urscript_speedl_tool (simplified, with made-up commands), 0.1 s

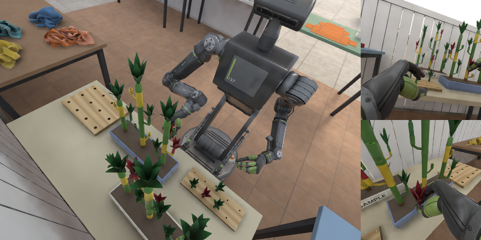R 45 725 462, -7 79 -61, -100 -4 6, 5, tips 16 36 124, 24 54 125, 6 56 125, -10 43 56, -22 42 51. L 405 798 370, -94 35 4, 24 56 79, 28, tips 14 -25 125, 24 -68 125, 6 -69 125, -10 -41 66, -21 -40 59. Base. Camera 872, 10 79 61, 99 -13 0

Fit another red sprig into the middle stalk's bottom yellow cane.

right: speedl(in_tool([-0.047, 0.216, -0.117, -0.19, -0.05, 0.17]), a=5)
right: rq_move(255)
right: set_thumb([0.000, 0.000, 0.000])
right: set_index([0.000, 0.000, 0.000])
right: set_middle([0.000, 0.000, 0.000])
right: set_ring([0.000, 0.000, 0.000])
right: set_little([0.000, 0.000, 0.000])
left: speedl(in_tool([0.002, 0.000, 0.004, 0.00, 0.00, 0.00]), a=5)
left: rq_move(180)
left: set_thumb([0.000, 0.000, 0.000])
left: set_index([0.000, 0.000, 0.000])
left: set_middle([0.000, 0.000, 0.000])
left: set_ring([0.000, 0.000, 0.000])
left: set_little([0.000, 0.000, 0.000])
set_base([0.000, 0.000, 0.00])
